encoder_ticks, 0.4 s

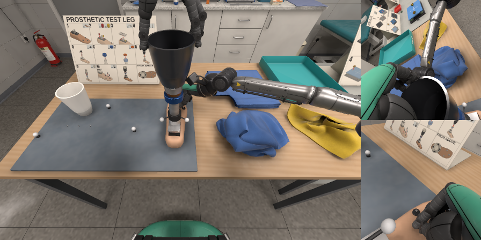R joints 86 38 -93 92 -93 34 -149, 543 16 858, -21 42 -88, 87 49 2, 0, tips 9 51 120, 17 48 125, 6 44 74, -10 40 66, -22 39 59. L joints 117 39 -79 98 118 -74 -16, 448 19 1146, 0 0 -100, -18 98 0, 91, tips 15 7 125, 21 -101 126, 3 -99 125, -12 -95 122, -28 -106 101. Torso joints 223. Base. Head 0 42. Camera 145 0 1268, 64 0 -77, 0 -100 0
3030,2477,987,3095,986,2432,357,0,9,51,120,17,48,125,6,44,74,-10,40,66,-22,39,59,3375,2496,1151,3162,3395,1201,1864,91,15,7,125,21,-101,126,3,-99,125,-12,-95,122,-28,-106,101,223,0,0,2048,2048,2525

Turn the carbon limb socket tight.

3020,2472,980,3086,985,2431,352,0,15,43,124,16,50,125,6,43,73,-10,41,65,-21,39,59,3379,2496,1148,3163,3386,1204,1885,85,15,5,125,21,-100,126,4,-98,125,-13,-96,122,-28,-106,101,222,0,0,2048,2048,2525
